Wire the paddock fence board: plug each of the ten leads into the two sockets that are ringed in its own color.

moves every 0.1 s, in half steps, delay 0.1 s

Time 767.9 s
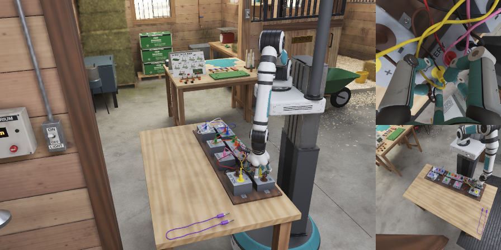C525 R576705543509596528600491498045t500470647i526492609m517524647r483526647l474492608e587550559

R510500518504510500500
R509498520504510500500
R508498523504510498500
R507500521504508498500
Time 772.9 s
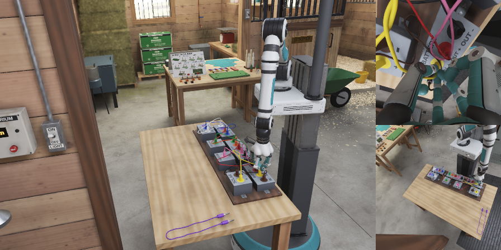C525 R580700543500600500596500473001t500486646i526492608m503502645r494504645l474492608e591539567

Rt500498502m504508501r497509501
Rt500484500
Rt500488498m504508501r496508501
Rt500488497m505508501r496508500
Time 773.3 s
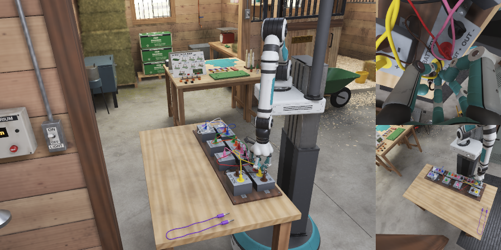C525 R580700543500600500596500473017t500475646i526492608m507509646r491511646l474492608e591539567

Rt500493500m505507500r495507500
Rt500495501m505507500r495507500
Rm505507500r494509501
Rm506509501r494508501
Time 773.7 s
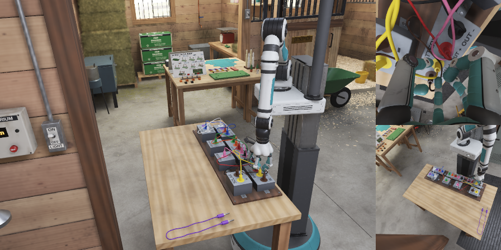C525 R580700543500600500596500474034t500469646i526492608m512517646r487518646l474492608e591539567

Rm506508501
hold
hold
R501462502
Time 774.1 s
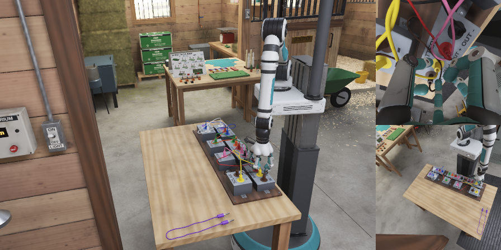C525 R580700543500600500596500474044t500469646i526492608m518524647r483523646l474492608e591539567

R501424502
R502410504
R502412504
R501414502
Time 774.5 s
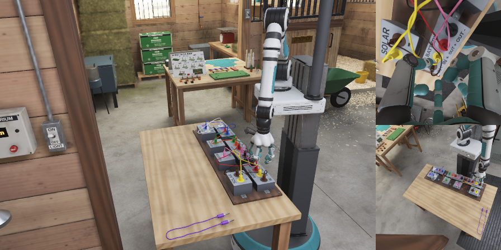C525 R580685543500600500596500474045t500469646i526492608m518525647r482524646l474492608e595529576

R500420500
R501450502
R501482502
hold
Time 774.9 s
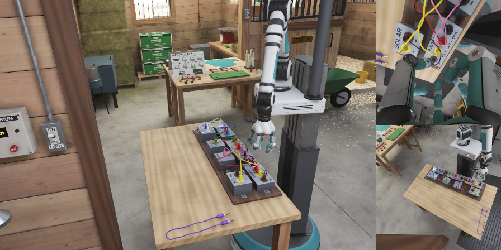C525 R580671543500600500596500474045t500469646i526492608m518525647r482524646l474492608e601520589

hold
hold
hold
B503504500
B509513500
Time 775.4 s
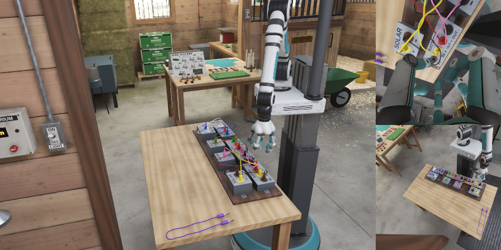C525 R580671543500600500596500474045t500469646i526492608m518525647r482524646l474492608e601520589

B517526500
B525537500
B530543500
B530544500
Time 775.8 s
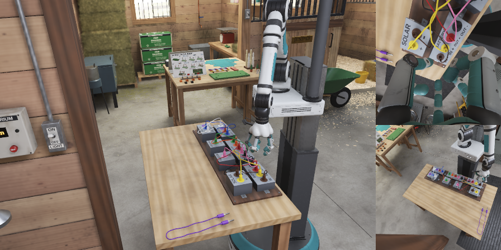C525 R572671531500600500596500474045t500469646i526492608m518525647r482524646l474492608e591520573

B527540499
B521532499
B513519500
hold
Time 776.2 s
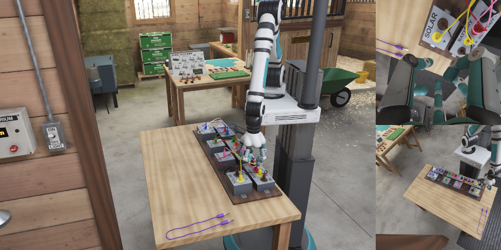C525 R560672513501600500596500473045t500469646i526492608m518525647r482524646l474492608e582520559

hold
hold
hold
R498502494
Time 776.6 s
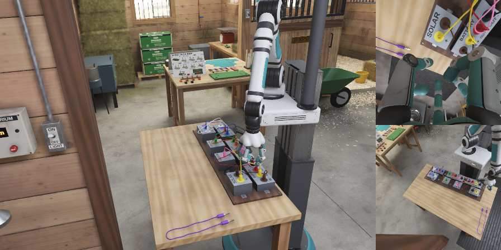C525 R561671515500600500596500473045t500469646i526492608m518525647r482524646l474492608e582520560

hold
hold
hold
hold
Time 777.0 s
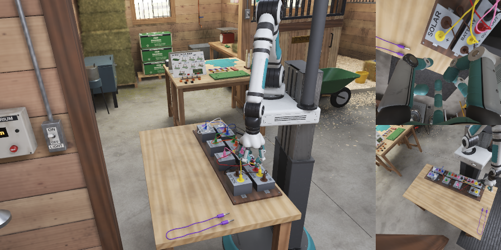C525 R561671513500600500596500473045t500469646i526492608m518525647r482524646l474492608e582520559

hold
R473476483500490491500
R443458464500482480500
R422476451500478476500
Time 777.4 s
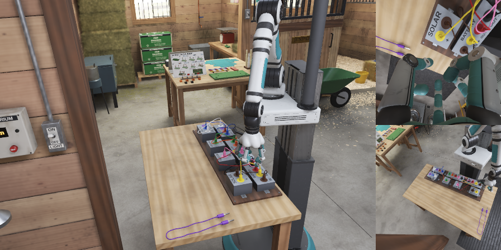C525 R557668511505600500597495478045t500469646i526492608m518525647r482524646l474492608e579520560

R414508448501478478500
R415530445499478478500
R419542448499478478500
R425554454499478478500
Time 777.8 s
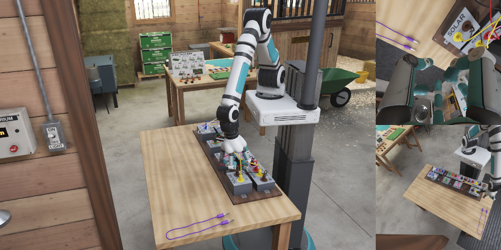C525 R539671499522597503597478495045t500469646i526492608m518525647r482524646l474492608e562534549

R432562458499478478500
R439570461499480478500
R448576466498480479500
R460580474498480481500
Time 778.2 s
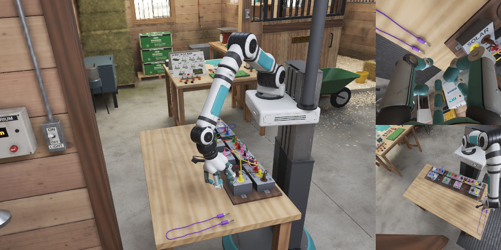C525 R525685490538592509592461510045t500469646i526492608m518525647r482524646l474492608e547559538

R467582479499482483500
R478580485499482483500
R488574492498484486500
R497550497498490490500
